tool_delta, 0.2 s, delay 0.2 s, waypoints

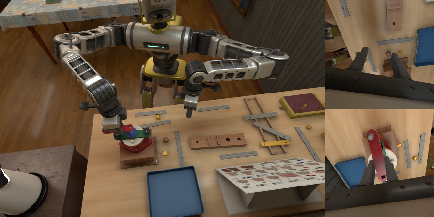R -189 577 318, 0 100 0, -11 0 99, 22. L 90 605 418, 0 100 0, -25 0 -97, 54. Base. Camera 827, -4 82 57, 100 4 0

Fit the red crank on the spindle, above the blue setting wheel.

R501500509500500499490 L499500501500500501500 B500500500
